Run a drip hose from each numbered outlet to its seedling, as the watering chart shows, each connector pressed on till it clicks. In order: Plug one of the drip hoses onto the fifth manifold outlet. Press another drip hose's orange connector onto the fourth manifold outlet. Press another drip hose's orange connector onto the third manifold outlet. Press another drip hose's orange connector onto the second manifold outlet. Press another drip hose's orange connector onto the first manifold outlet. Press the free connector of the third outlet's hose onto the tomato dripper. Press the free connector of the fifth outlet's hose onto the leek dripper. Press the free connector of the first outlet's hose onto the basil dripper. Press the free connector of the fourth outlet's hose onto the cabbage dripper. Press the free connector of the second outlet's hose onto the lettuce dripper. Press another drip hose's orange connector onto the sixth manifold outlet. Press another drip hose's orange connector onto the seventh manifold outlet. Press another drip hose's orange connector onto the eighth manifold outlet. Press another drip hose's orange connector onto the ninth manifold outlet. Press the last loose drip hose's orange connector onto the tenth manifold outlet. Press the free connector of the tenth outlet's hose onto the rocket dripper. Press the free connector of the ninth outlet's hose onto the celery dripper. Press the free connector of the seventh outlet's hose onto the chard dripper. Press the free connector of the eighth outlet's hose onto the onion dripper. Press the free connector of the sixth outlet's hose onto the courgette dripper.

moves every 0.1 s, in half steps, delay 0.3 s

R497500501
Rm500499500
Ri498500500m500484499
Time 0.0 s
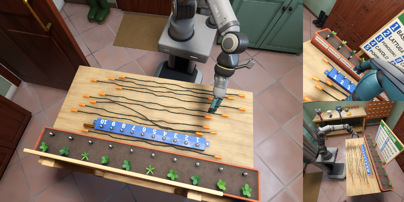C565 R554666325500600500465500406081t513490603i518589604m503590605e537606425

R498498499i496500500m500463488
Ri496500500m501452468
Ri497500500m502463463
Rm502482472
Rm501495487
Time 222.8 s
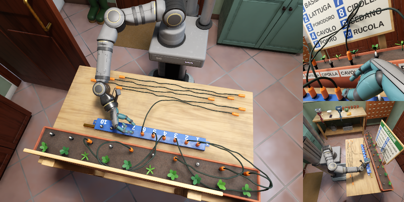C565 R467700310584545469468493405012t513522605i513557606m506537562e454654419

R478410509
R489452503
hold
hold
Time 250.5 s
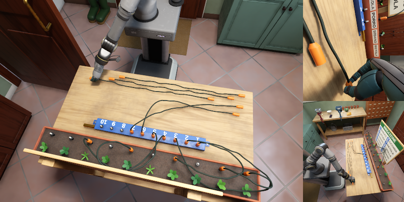C565 R415714383447584511478499402002t513529605i513550606m505536560e486611425

R527426438481506459500t502518494i503483493
R529434434482508457500t503520492i504481492m500500497
R531440431482508457500t503521492i503479491
R536450426482508457500t503522491i504478490m500500498
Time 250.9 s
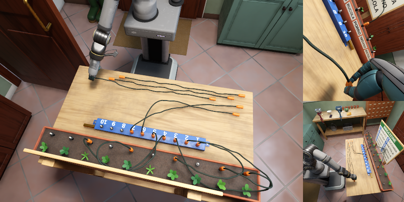C565 R420700374467594505474496404002t512528604i513549606m505536557e474600440

R538460425480506456500m500501498
R540472422478506455500
R541480420480508456500
R543490416480508456500
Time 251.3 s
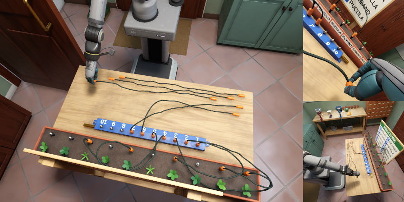C565 R426690363491600496468493406001t512529604i514549606m505536554e461599448

R546496415481508454500
R546500415480508456500
R546502414480506456500
R546504414480506456500
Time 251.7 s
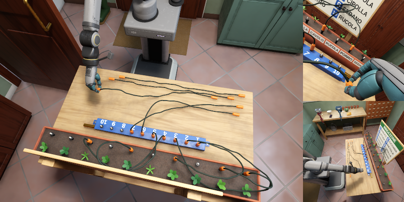C565 R434686349516597484462492408002t512529604i514549606m505537553e451604447

R546508414482508457500
R546512415482508457500t505522491
R547518416482508457500
R542532423481508459500
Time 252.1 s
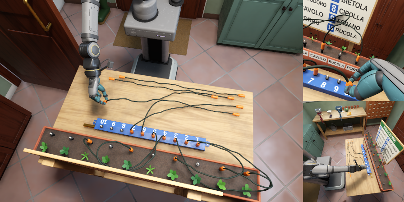C565 R443685333540588473456492411002t512529604i514549606m505537553e444615441

R537548431481508459500
R528566449483506467500
R519574467488506476500
R508558484494504486500
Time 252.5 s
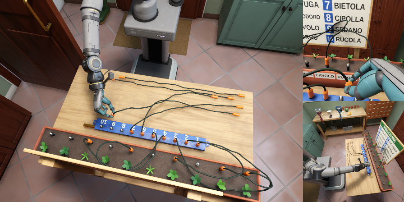C565 R451687319559572462450495413002t513529604i514549606m505537553e440629433

R505534496t504520492i503481492
Rt503513495i502487495
Rt503510497i501490497
R500500500
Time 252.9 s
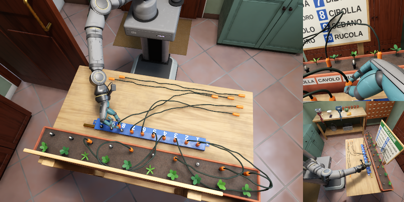C565 R455698311568558456447497415002t513529604i514549606m505537553e438647429

hold
hold
hold
hold
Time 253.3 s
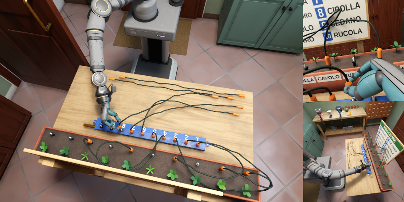C565 R455699311568557455447498415003t514529604i513550606m505537553e438649429

hold
hold
hold
hold
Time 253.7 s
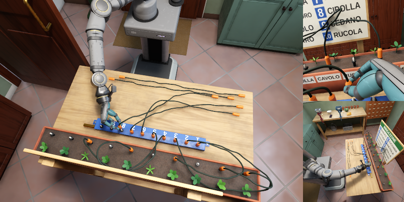C565 R455699311568558455447498415003t514529604i513550606m505537553e438649429

hold
hold
R500500500498500499500t501510497i502489496
R500508500496500495500
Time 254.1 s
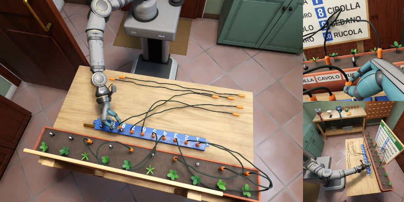C565 R455699311568558455447498415003t514529604i513550606m505537553e438649429

R497518501490500493500
R497526501
R497532501
R498528499
